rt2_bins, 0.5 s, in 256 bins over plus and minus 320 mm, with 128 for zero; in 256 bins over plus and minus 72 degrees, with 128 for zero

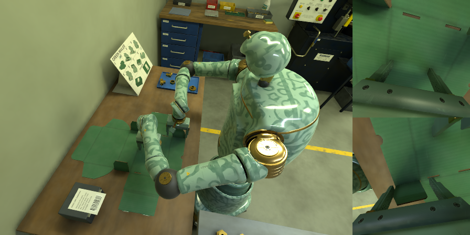R 381 -17 841, -1 0 -100, 100 1 -1, 90. L 507 90 815, 0 0 -100, -100 -1 0, 90. Base. Camera 345 559 1609, 6 -67 -74, -98 -16 7

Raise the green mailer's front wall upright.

0 140 128 144 128 128 127 47 128 128 128 128 128 128 47 128 128 128
